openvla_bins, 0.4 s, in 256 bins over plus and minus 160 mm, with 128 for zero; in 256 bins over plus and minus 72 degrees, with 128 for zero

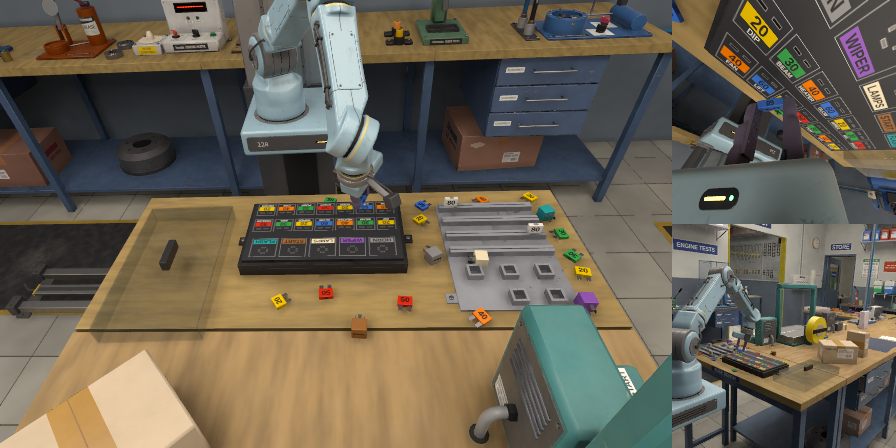R 45 -47 864, 9 53 84, -50 76 -42, 26. Base. Camera 1485, -5 -75 -66

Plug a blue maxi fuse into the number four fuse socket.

106 129 123 111 134 106 58 128 128 128
